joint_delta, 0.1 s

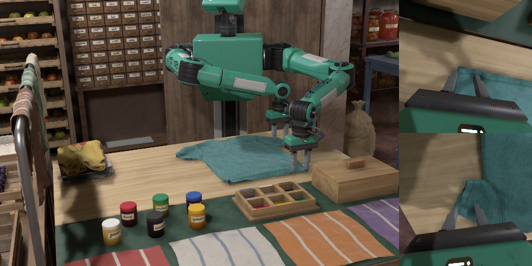R joints 93 -14 -103 85 -87 76 -106, 424 229 799, 0 1 -100, 42 -91 0, 41. L joints 87 36 -95 69 90 -82 58, 726 283 795, 0 0 -100, 42 -91 0, 40. Torso joints 520. Base. Camera 2308 105 1462, -94 -11 -32, -10 99 -4

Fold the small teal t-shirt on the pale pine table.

R499500499500499499500500 L499499499498499500499501 B500500500
